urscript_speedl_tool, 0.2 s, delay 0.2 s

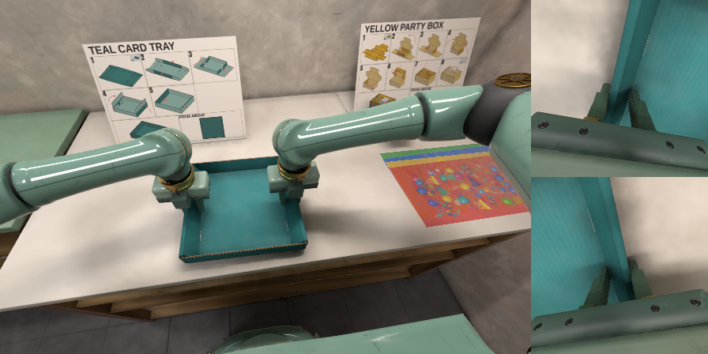R 65 485 294, 4 100 1, 99 -4 12, 30. L -186 487 267, -3 100 0, 99 3 12, 29. Base. Head -8 53. Camera 1292, 0 80 60, 100 0 0

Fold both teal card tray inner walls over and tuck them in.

speedl(in_tool([-0.002, 0.013, 0.006, 0.08, 0.01, 0.00]), a=5) # right
rq_move(220) # right
speedl(in_tool([-0.002, -0.016, 0.004, -0.10, -0.01, 0.00]), a=5) # left
rq_move(221) # left
set_base([0.000, 0.000, 0.00])
set_head([0.00, 0.00])
